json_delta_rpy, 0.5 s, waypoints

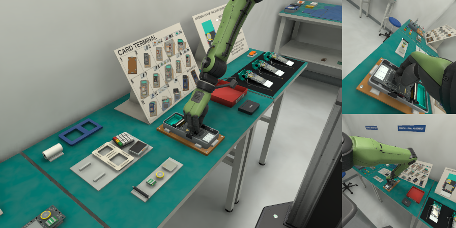R 223 -511 863, -2 0 -100, 99 -11 -2, 0, tips 15 43 123, 22 49 125, 7 48 124, -10 43 56. Base. Camera 898 -182 1443, -69 -45 -57, -54 84 0

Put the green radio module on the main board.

{"arm": {"position": {"x": -0.9, "y": -0.6, "z": 34.6}, "rotation": {"roll": 0.0, "pitch": 0.1, "yaw": 0.0}, "thumb": {"thumb_x": 2.7, "thumb_y": 23.9, "thumb_z": -11.4}, "index": {"index_x": -2.9, "index_y": -12.5, "index_z": -5.7}, "middle": {"middle_x": -2.1, "middle_y": -10.4, "middle_z": -5.9}, "ring": {"ring_x": 0.0, "ring_y": -0.8, "ring_z": 0.7}}}
